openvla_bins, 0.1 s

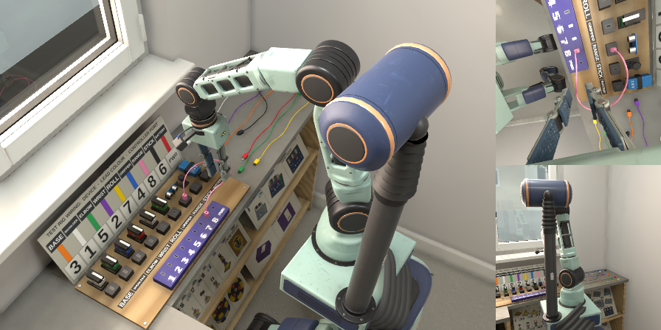R -78 15 1380, 14 67 73, -86 -29 43, 29. Base. Camera 1187, 0 -67 -74

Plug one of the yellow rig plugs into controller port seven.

138 116 140 106 120 141 54 128 128 128
